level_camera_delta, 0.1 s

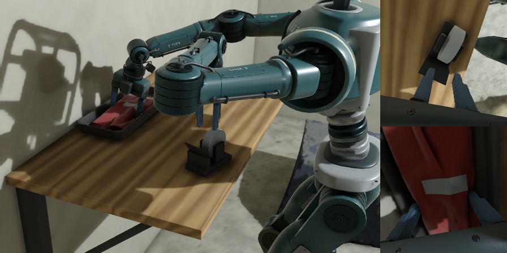R -196 653 1428, -23 97 9, 90 25 -37, 84. L 58 545 1112, 0 100 -1, 92 -1 -40, 32. Base. Camera 683, 1 45 89, 100 -2 0

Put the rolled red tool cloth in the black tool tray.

R501501500500500500501 L500500500 B500500500
